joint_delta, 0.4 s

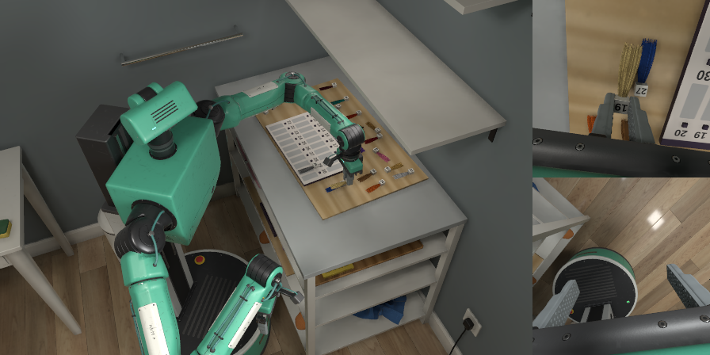R joints 47 51 -42 132 77 -116 67, 425 -255 103, 1 -1 -100, -1 -100 1, 110. L joints 67 59 -68 109 79 -95 -97, 549 329 65, 1 1 -100, -59 80 0, 17. Torso joints 546. Base. Camera 689 -875 1389, -24 64 -73, 96 28 -7

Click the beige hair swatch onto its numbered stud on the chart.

R501500500499501499500500 L479640500511541548402483 B500500500
